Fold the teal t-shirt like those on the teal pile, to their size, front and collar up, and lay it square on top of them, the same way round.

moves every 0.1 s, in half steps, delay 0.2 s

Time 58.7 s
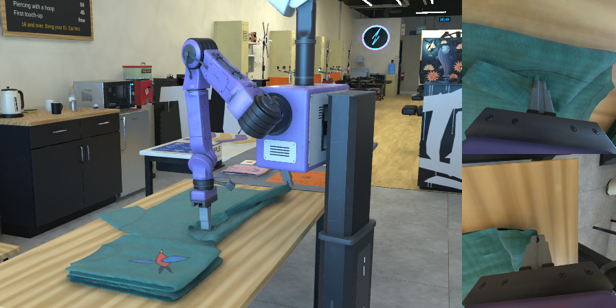C511 R560625745532594486586465464004e615539775 L481635644504600498461500408000e477496643

R483476511497500490500
R479474515495500488500
R477474515495500486500
R473476518493500484500
R471476520493500484500
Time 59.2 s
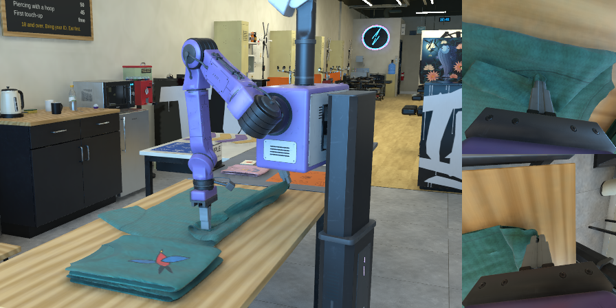C511 R558621746537592484584460465004e611537777 L481635644504600498461500408000e477496643

R466478522491500481500
R464482524491500479500
R460486525491500477500
R458490527491500477500
R456496527490500475500
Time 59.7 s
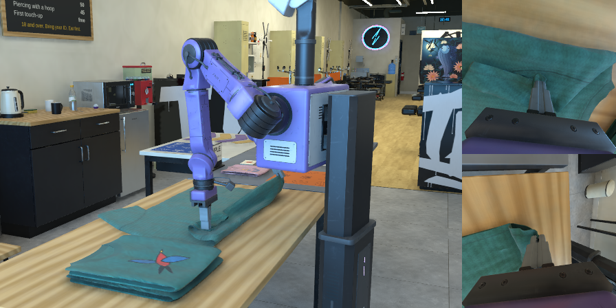C511 R552617751548585480579448467004e598530779 L481635644504600498461500408000e477496643

R456500527490500475500
R456506527490500475500
R458512525489500477500
R460518523491500477500
R462522524491500477500
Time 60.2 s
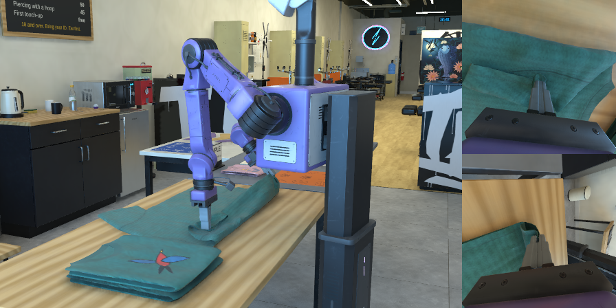C511 R543617756562574474568433471004e579528779 L481635644504600498461500408000e477496643

R464526522491500479500
R467530520493500482500
R471532516493498484500
R475534514495500486500
R481536513495500486500
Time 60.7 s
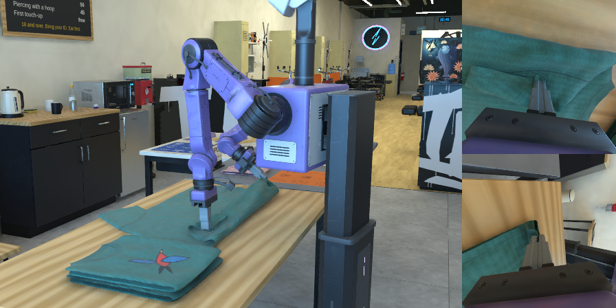C511 R536622761572562470557422476004e562532776 L481635644504600498461500408000e477496643

R483536511495500488500
R487536509497500490500
R489532507497500492500
R494522504
hold
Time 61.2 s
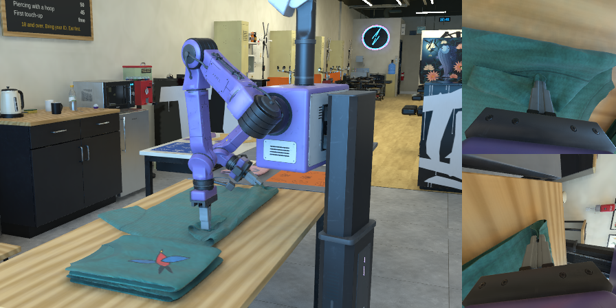C511 R532629763577554467550416479004e550541770 L481635644504600498461500408000e477496643

R500504502
hold
hold
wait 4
R500498500500500500515 L500492500
R500496500 L500482500
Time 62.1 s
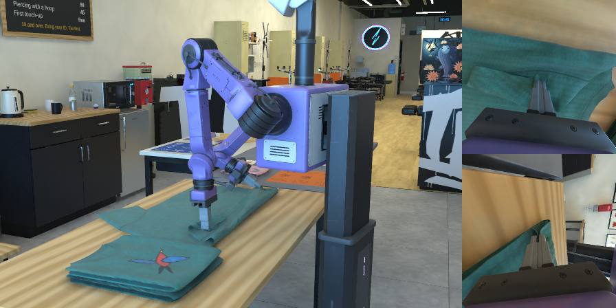C511 R531631764578553467549415479004e548544769 L481635644504600498461500408000e477496643

L498474500
R498496500 L498472502
R490492503 L496470502
R479486509500500502500 L496470502
R471480512 L494472502
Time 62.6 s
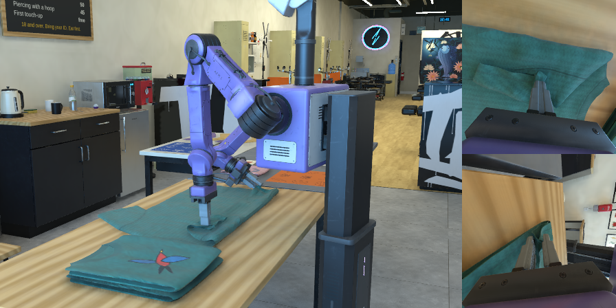C511 R531630764578553467549415479019e548543769 L481631644504600498461500408000e480492642

R469478512502498504500 L492472503
R469476512504500504500 L490472503
R469474512504500506500 L490472503
R471474510503500508500 L490472503
R473474510503500508500 L490476505
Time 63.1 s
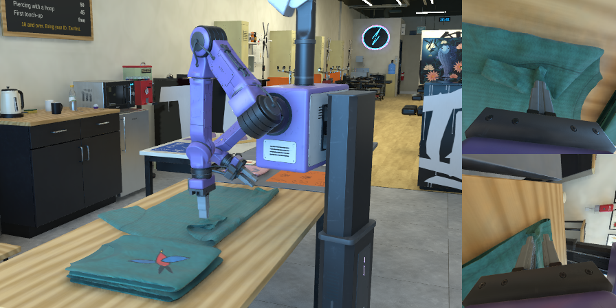C511 R526626766577555468550416479019e545542767 L479625645504600498461500408000e484487640

R482482507 L492482503
R490490503502500504500
R496496502
R500498500
hold
